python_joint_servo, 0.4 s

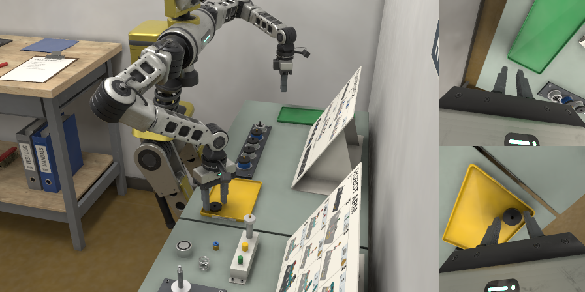R joints 76 100 -115 132 -116 61 -98, 220 -379 26, 0 0 -100, -69 -73 0, 49. L joints 82 80 -97 122 81 -78 55, 340 331 102, 0 -1 -100, 21 -98 1, 20. Torso joints 430. Base. Camera 476 -1458 821, -19 85 -48, 98 21 -1
right.servo_j([1.325, 1.742, -2.002, 2.303, -2.032, 1.059, -1.711])
right.gripper.move(0.049)
left.servo_j([1.436, 1.391, -1.696, 2.131, 1.415, -1.362, 0.964])
left.gripper.move(0.020)
torso.move(0.430)
base.move(0.000, 0.000, 0.000)

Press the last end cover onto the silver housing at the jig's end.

right.servo_j([1.324, 1.713, -2.001, 2.299, -2.036, 1.062, -1.684])
